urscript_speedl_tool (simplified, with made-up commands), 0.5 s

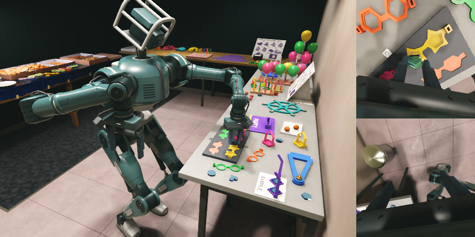R -166 430 674, 0 100 0, -90 0 44, 100. L 274 589 1010, 0 100 0, -98 0 -18, 31. Base. Camera 1349, 0 42 91, 100 -1 0

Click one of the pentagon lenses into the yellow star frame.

right: speedl(in_tool([0.000, 0.000, 0.000, 0.00, 0.00, 0.00]), a=5)
right: rq_move(24)
left: speedl(in_tool([-0.001, 0.002, 0.023, 0.01, 0.01, 0.00]), a=5)
left: rq_move(255)
set_base([0.000, 0.000, 0.000])
